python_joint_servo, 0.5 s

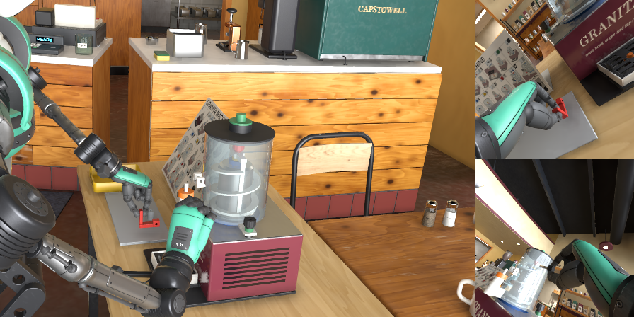R joints 32 76 -73 97 -139 -74 -156, 414 -230 273, 55 82 -14, 8 11 99, 2, tips 15 36 124, 16 60 125, 7 45 62, -10 43 56, -22 42 51. L joints 26 62 -69 127 -3 -63 82, 379 174 75, 14 -1 -99, -99 -1 -14, 0, tips 15 -37 124, 16 -55 126, 7 -46 63, -10 -42 56, -22 -42 51. Torso joints 333. Base. Camera 117 -1238 790, 32 88 -36, 95 -32 8
right.servo_j([0.563, 1.324, -1.281, 1.690, -2.418, -1.290, -2.730])
right.gripper.move(0.002)
right.move_thumb(0.015, 0.036, 0.124)
right.move_index(0.016, 0.060, 0.125)
right.move_middle(0.007, 0.045, 0.062)
right.move_ring(-0.010, 0.043, 0.056)
right.move_little(-0.022, 0.042, 0.051)
left.servo_j([0.460, 1.081, -1.209, 2.211, -0.049, -1.093, 1.437])
left.gripper.move(0.000)
left.move_thumb(0.015, -0.037, 0.124)
left.move_index(0.016, -0.055, 0.126)
left.move_middle(0.007, -0.046, 0.063)
left.move_ring(-0.010, -0.042, 0.056)
left.move_little(-0.022, -0.042, 0.051)
torso.move(0.333)
base.move(0.000, 0.000, 0.000)

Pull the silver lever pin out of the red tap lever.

right.gripper.move(0.000)
right.move_thumb(0.016, 0.047, 0.120)
right.move_index(0.018, 0.048, 0.121)
left.servo_j([0.429, 1.051, -1.220, 2.147, -0.105, -1.053, 1.463])
left.move_thumb(0.017, -0.048, 0.122)
left.move_index(0.018, -0.043, 0.122)
left.move_middle(0.007, -0.045, 0.063)
left.move_ring(-0.010, -0.043, 0.056)
left.move_little(-0.021, -0.041, 0.051)
